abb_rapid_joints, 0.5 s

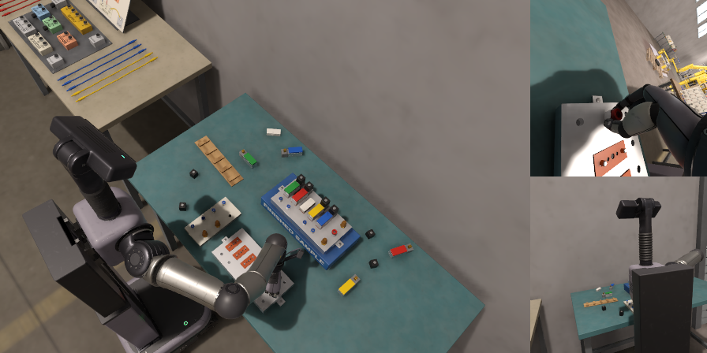R joints 125 66 28 104 -94 -94 164, 366 -392 895, -1 0 -100, -67 -74 0, 8, tips 14 25 104, 13 53 106, 5 38 52, -9 37 47. Torso joints 798. Base. Camera 66 -663 2323, 33 39 -86, 81 -59 4
MoveAbsJ [124.5,65.5,28.2,104.3,-93.7,-94.0,163.9], vmax, fine, tool0;
g_MoveTo 7.9;
Set_thumb [13.5,24.8,104.0];
Set_index [12.7,52.6,105.6];
Set_middle [5.4,38.1,52.2];
Set_ring [-8.9,36.5,46.7];
Set_torso [797.6];
Set_base [0.0,0.0,0.0];

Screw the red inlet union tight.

MoveAbsJ [126.6,66.7,26.4,108.1,-99.2,-93.3,159.7], vmax, fine, tool0;
g_MoveTo 7.0;
Set_thumb [13.5,23.8,104.0];
Set_index [12.7,53.8,105.6];
Set_ring [-8.8,36.6,46.7];
Set_base [-0.1,-0.1,0.0];
